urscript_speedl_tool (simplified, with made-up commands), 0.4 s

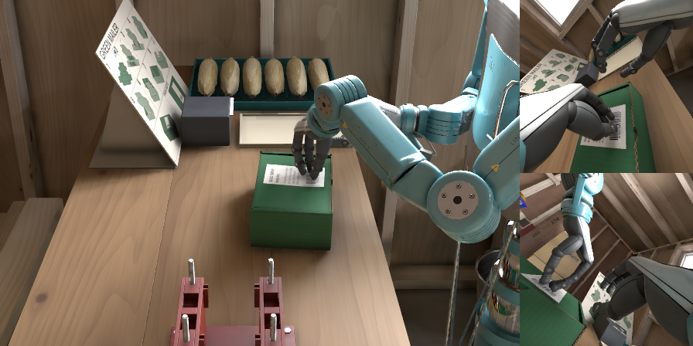R 143 639 1329, -84 53 5, -53 -84 4, 30, tips 15 25 124, 21 69 125, 4 70 125. L 100 679 1243, -2 100 3, 44 3 -90, 7, tips 15 -36 124, 21 -58 126, 4 -58 125. Base. Camera 772, 0 48 88, 100 0 0

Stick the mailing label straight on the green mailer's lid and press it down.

right: speedl(in_tool([-0.027, 0.003, -0.008, 0.00, -0.01, 0.01]), a=5)
right: rq_move(175)
right: set_thumb([0.000, 0.000, 0.000])
right: set_index([0.000, 0.000, 0.000])
right: set_middle([0.000, 0.000, 0.000])
left: speedl(in_tool([0.003, 0.002, 0.018, 0.00, 0.00, 0.00]), a=5)
left: rq_move(238)
left: set_thumb([0.000, 0.000, 0.000])
left: set_index([0.000, 0.000, 0.000])
left: set_middle([0.000, 0.000, 0.000])
set_base([0.000, 0.000, 0.000])
